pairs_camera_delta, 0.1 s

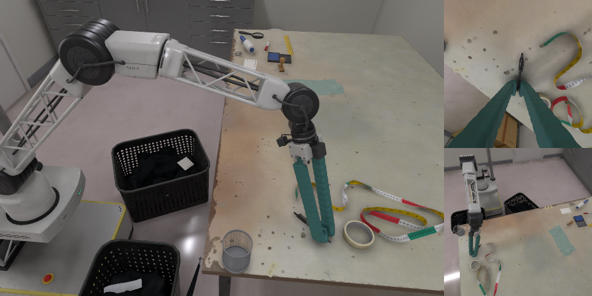R 307 251 866, 28 89 35, 77 -43 48, 6. Camera 1617, 1 -73 -68

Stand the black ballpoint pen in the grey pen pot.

position x=+0 y=+2 z=+1 rotation rx=-0.1 ry=+0.0 rz=+0.0 grip=+1
